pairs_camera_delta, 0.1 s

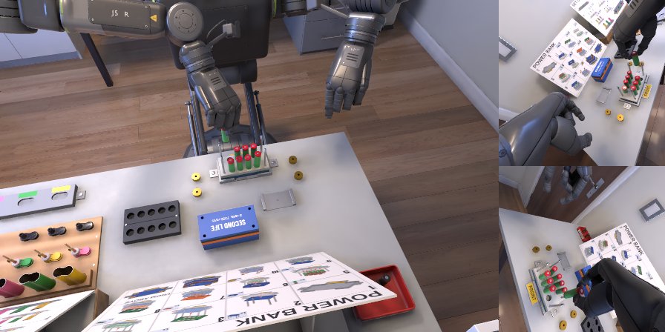R -57 -83 696, -7 69 72, 68 56 -47, 2, tips 16 34 124, 18 58 126, 7 45 63, -10 43 56, -22 42 50. L 179 -128 675, 3 58 81, 37 -76 53, 15, tips 15 -26 124, 15 -68 125, 6 -43 74, -10 -40 66, -21 -39 59. Base. Camera 669, -3 -58 -82

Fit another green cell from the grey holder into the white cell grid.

R: position x=+6 y=+8 z=+20 rotation rx=-0.2 ry=-0.2 rz=-1.1 grip=-2 thumb thumb_x=+4 thumb_y=+24 thumb_z=-10 index index_x=+2 index_y=-24 index_z=-11 middle middle_x=+0 middle_y=+0 middle_z=+0 ring ring_x=+0 ring_y=+0 ring_z=+0 little little_x=+0 little_y=+0 little_z=+1 | L: position x=+0 y=+0 z=+0 grip=-1 thumb thumb_x=+0 thumb_y=+0 thumb_z=+0 index index_x=+0 index_y=+1 index_z=+0 middle middle_x=+0 middle_y=+0 middle_z=+0 ring ring_x=+0 ring_y=+0 ring_z=+0 little little_x=+0 little_y=+0 little_z=-1 | base forward=+0 left=+0 turn_left=+0.0
